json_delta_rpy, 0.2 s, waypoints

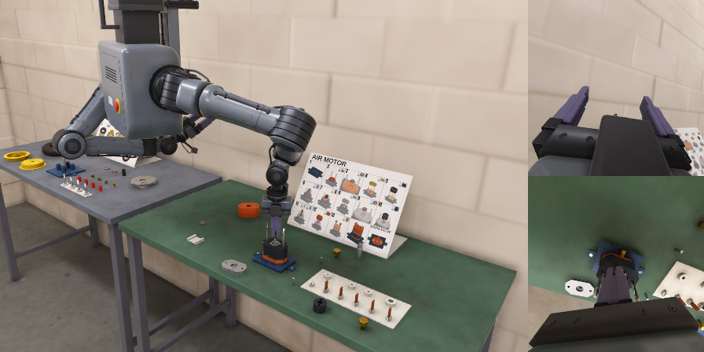R 326 -303 955, 0 0 -100, 78 -62 0, 2. L 328 233 1246, 86 0 51, 0 -100 0, 94. Base. Camera -401 -1396 1640, 49 80 -35, 85 -52 2

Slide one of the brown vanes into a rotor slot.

{"right": {"position": {"x": 0.0, "y": 0.0, "z": -5.0}, "grip": 0.00}, "left": {"rotation": {"roll": 0.0, "pitch": 0.1, "yaw": 0.0}}, "base": {"forward": 0.1, "left": 0.1, "turn_left": 0.0}}
